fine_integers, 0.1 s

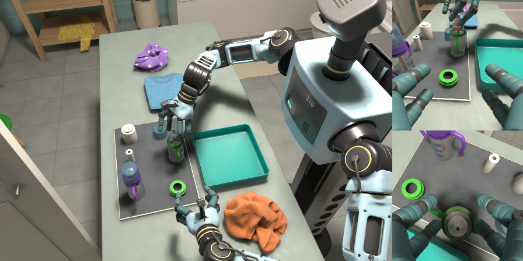R 498 -115 159, 48 22 -85, 43 -90 1, 46, tips 19 -31 131, 19 31 131, -19 30 131, -19 -30 131. L 472 133 155, 5 -93 -37, -100 -5 -1, 66, tips 19 41 131, 19 -41 131, -19 -41 131, -19 41 131. Base. Camera 542 536 937, -13 -63 -76, -98 22 -2
49751,-11492,15889,-28429,-6504,-8095,4553,1857,-3120,13094,1857,3053,13091,-1857,3048,13116,-1857,-3042,13069,47199,13305,15500,15254,-14525,10432,6582,1857,4125,13140,1857,-4077,13094,-1857,-4058,13084,-1857,4093,13097,0,0,0

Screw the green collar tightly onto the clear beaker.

49655,-11521,16410,-28431,-6504,-8097,4989,1857,-3473,13092,1857,3473,13093,-1857,3478,13123,-1857,-3475,13072,47188,13313,15505,15254,-14525,10432,6622,1857,4122,13143,1857,-4155,13093,-1857,-4113,13080,-1857,4152,13093,-10,6,-1
